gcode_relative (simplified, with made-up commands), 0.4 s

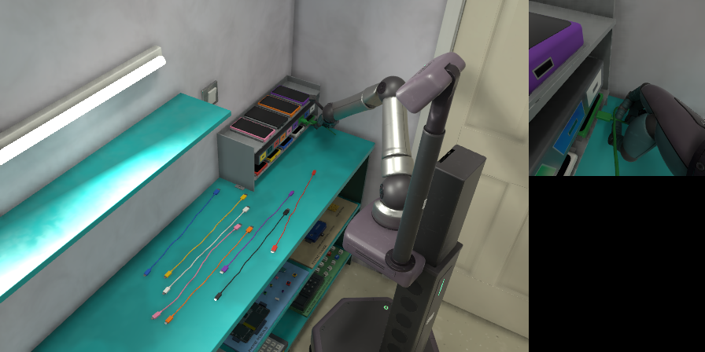R 651 -360 854, 48 7 -87, 15 -99 0, 0, tips 18 38 105, 19 55 107, 6 44 74, -10 40 65, -21 39 59. Base. Camera -466 1211 2165, 52 -57 -64, -73 -68 1

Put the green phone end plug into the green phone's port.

G91 G1 X16.4 Y6.3 Z2.2
M100 (thumb) -0.9 -5.0 3.3
M100 (index) -1.8 7.8 4.2
M100 (middle) 0.0 0.1 1.6
M100 (ring) -0.2 0.0 1.7
M100 (little) 0.4 0.0 1.7
M100 (base) -0.3 -0.1 -0.1
